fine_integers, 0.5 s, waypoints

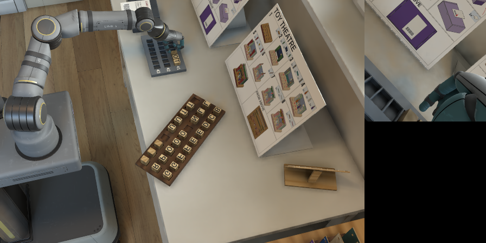R 579 265 45, 2 0 -100, 100 0 2, 14, tips 12 21 104, 13 58 105, 5 37 62. Base. Camera 290 -796 1255, 16 52 -84, 97 -26 3
57943,26504,4487,22143,22096,125,1393,1231,2086,10401,1290,5812,10510,514,3666,6226,0,0,0

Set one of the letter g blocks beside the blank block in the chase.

55329,16735,6034,24162,19926,9,1426,1257,2131,10403,1283,5787,10505,555,3594,6205,-1,-2,-2
